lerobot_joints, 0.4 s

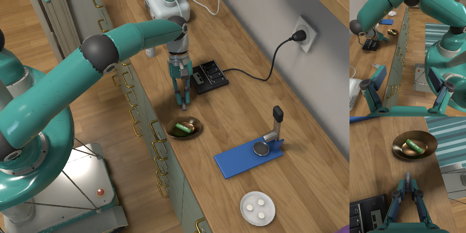R joints -16 60 63 135 -84 135, 601 -159 25, -10 -49 -86, -98 20 0, 13. L joints 2 -13 117 31 71 81, 356 146 286, 12 -75 -65, -99 -10 -6, 96. Torso joints 529. Camera 327 -723 903, 21 49 -84, 92 -40 0
{"right_j1.pos": -16.1, "right_j2.pos": 59.9, "right_j3.pos": 62.8, "right_j4.pos": 135.1, "right_j5.pos": -84.0, "right_j6.pos": 134.8, "right_grip.pos": 14, "left_j1.pos": 2.5, "left_j2.pos": -12.9, "left_j3.pos": 117.3, "left_j4.pos": 30.5, "left_j5.pos": 71.3, "left_j6.pos": 81.0, "left_grip.pos": 100, "t1.pos": 528.7}

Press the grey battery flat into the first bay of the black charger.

{"right_j1.pos": -16.3, "right_j2.pos": 60.0, "right_j3.pos": 62.7, "right_j4.pos": 135.2, "right_j5.pos": -84.0, "right_j6.pos": 134.9, "right_grip.pos": 0, "left_j1.pos": 2.5, "left_j2.pos": -12.9, "left_j3.pos": 117.3, "left_j4.pos": 30.5, "left_j5.pos": 71.3, "left_j6.pos": 80.9, "left_grip.pos": 100, "t1.pos": 528.7}
